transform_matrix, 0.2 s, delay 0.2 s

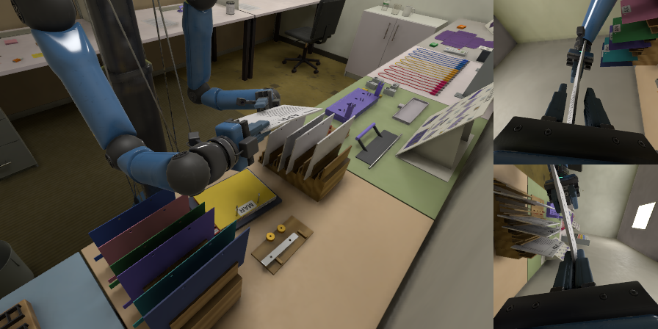R 553 19 308, -13 99 -9, -34 4 94, 8. L 458 120 262, 52 -80 31, 38 -11 -92, 32. Base. Camera 869 -364 656, -50 53 -68, 70 72 5
right matrix: -0.932 -0.339 -0.127 0.553 -0.150 0.042 0.988 0.019 -0.330 0.940 -0.090 0.308; gripper: 0.008
left matrix: -0.766 0.378 0.519 0.458 -0.595 -0.114 -0.795 0.120 -0.242 -0.919 0.313 0.262; gripper: 0.032
base: 0.000 0.000 0.000

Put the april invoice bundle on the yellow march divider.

right matrix: -0.932 -0.338 -0.127 0.552 -0.149 0.039 0.988 0.019 -0.329 0.940 -0.087 0.308; gripper: 0.000
left gripper: 0.001
